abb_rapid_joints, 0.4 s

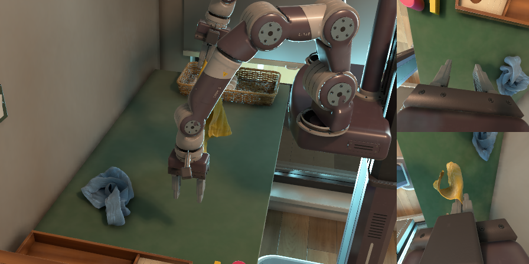R joints -28 13 5 113 0 33 -72, 416 3 1146, 24 13 -96, 95 16 25, 6. L joints 26 7 71 73 0 29 -116, 370 341 931, 0 0 -100, 100 -1 0, 51. Torso joints 796. Base. Camera 127 1312 1744, 19 -83 -53, -97 -24 2
T_ROB_R: MoveAbsJ [-28.2,12.6,5.4,113.3,0.0,33.0,-71.8], vmax, fine, tool0;
T_ROB_R: g_MoveTo 6.0;
T_ROB_L: MoveAbsJ [26.1,6.9,71.3,72.6,-0.2,29.0,-116.2], vmax, fine, tool0;
T_ROB_L: g_MoveTo 51.1;
Set_torso [795.5];
Set_base [0.0,0.0,0.0];

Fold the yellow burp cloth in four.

T_ROB_R: g_MoveTo 3.1;
